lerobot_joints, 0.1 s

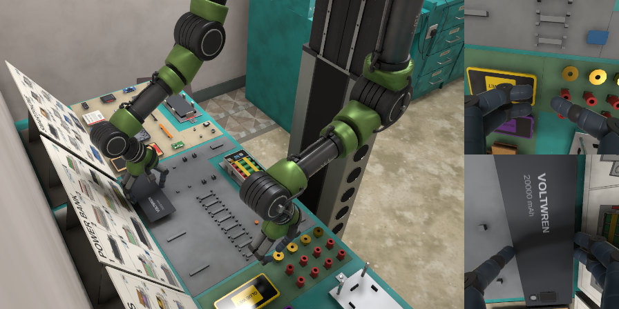R joints -9 18 47 6 -105 8, 455 -150 830, 0 0 -100, 100 1 0, 76, tips 0 -44 145, 12 49 146, -12 49 147. L joints 5 -15 96 -3 -114 -5, 313 246 883, 12 1 -99, -99 0 -12, 20, tips 0 19 130, 12 -18 131, -12 -18 131. Torso joints 833. Base. Camera 695 623 1670, -42 -61 -67, -83 56 2
{"right_j1.pos": -9.0, "right_j2.pos": 18.2, "right_j3.pos": 47.2, "right_j4.pos": 5.8, "right_j5.pos": -104.9, "right_j6.pos": 8.1, "right_grip.pos": 60, "right_thumb_x.pos": 0.0, "right_thumb_y.pos": -44.0, "right_thumb_z.pos": 145.1, "right_index_x.pos": 11.5, "right_index_y.pos": 48.7, "right_index_z.pos": 146.2, "right_middle_x.pos": -11.5, "right_middle_y.pos": 48.8, "right_middle_z.pos": 146.5, "left_j1.pos": 5.0, "left_j2.pos": -14.6, "left_j3.pos": 95.9, "left_j4.pos": -3.2, "left_j5.pos": -113.9, "left_j6.pos": -5.4, "left_grip.pos": 16, "left_thumb_x.pos": 0.0, "left_thumb_y.pos": 18.9, "left_thumb_z.pos": 129.6, "left_index_x.pos": 11.5, "left_index_y.pos": -18.0, "left_index_z.pos": 131.0, "left_middle_x.pos": -11.5, "left_middle_y.pos": -18.1, "left_middle_z.pos": 130.9, "t1.pos": 832.8, "forward.pos": 0.0, "left.pos": 0.0, "turn_left.pos": 0.0}

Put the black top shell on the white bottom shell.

{"right_j1.pos": -9.1, "right_j2.pos": 15.8, "right_j3.pos": 53.2, "right_j4.pos": 6.0, "right_j5.pos": -108.4, "right_j6.pos": 8.6, "right_grip.pos": 48, "right_thumb_x.pos": 0.0, "right_thumb_y.pos": -41.1, "right_thumb_z.pos": 145.1, "right_index_x.pos": 11.5, "right_index_y.pos": 46.3, "right_index_z.pos": 146.3, "right_middle_x.pos": -11.5, "right_middle_y.pos": 47.4, "right_middle_z.pos": 146.6, "left_j1.pos": 5.0, "left_j2.pos": -14.6, "left_j3.pos": 96.0, "left_j4.pos": -3.2, "left_j5.pos": -113.9, "left_j6.pos": -5.4, "left_grip.pos": 16, "left_thumb_x.pos": 0.0, "left_thumb_y.pos": 19.4, "left_thumb_z.pos": 130.2, "left_index_x.pos": 11.5, "left_index_y.pos": -18.7, "left_index_z.pos": 130.9, "left_middle_x.pos": -11.5, "left_middle_y.pos": -18.7, "left_middle_z.pos": 130.9, "t1.pos": 832.8, "forward.pos": 0.3, "left.pos": 0.0, "turn_left.pos": 0.0}
